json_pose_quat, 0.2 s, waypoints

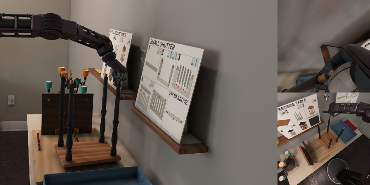R 691 -151 414, -1 0 -100, 74 -68 0, 7, tips 11 25 104, 13 52 105, 6 37 54, -8 34 49, -18 34 44. Base. Camera 271 -1473 707, 36 91 -23, 93 -35 9
{"arm": {"position": [0.691, -0.151, 0.414], "rotation": [0.000, -0.915, -0.403, 0.003], "gripper": 0.007, "thumb": [0.011, 0.025, 0.104], "index": [0.013, 0.052, 0.105], "middle": [0.006, 0.037, 0.054], "ring": [-0.008, 0.034, 0.049], "little": [-0.018, 0.034, 0.044]}, "base": [0.000, 0.000, 0.000]}

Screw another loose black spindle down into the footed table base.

{"arm": {"position": [0.690, -0.151, 0.414], "rotation": [0.001, -0.700, -0.715, 0.002], "gripper": 0.014, "thumb": [0.012, 0.021, 0.104], "index": [0.013, 0.058, 0.105], "middle": [0.006, 0.037, 0.058], "ring": [-0.008, 0.034, 0.052], "little": [-0.018, 0.033, 0.047]}}
